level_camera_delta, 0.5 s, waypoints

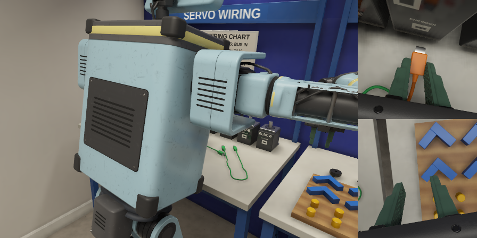R 491 344 748, 16 95 26, 85 1 -53, 36. L 152 508 1280, 32 86 39, 77 0 -64, 20. Base. Camera 566, 1 34 94, 100 -2 0

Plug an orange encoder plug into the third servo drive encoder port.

R500500500 L500500503500500500480 B500500500
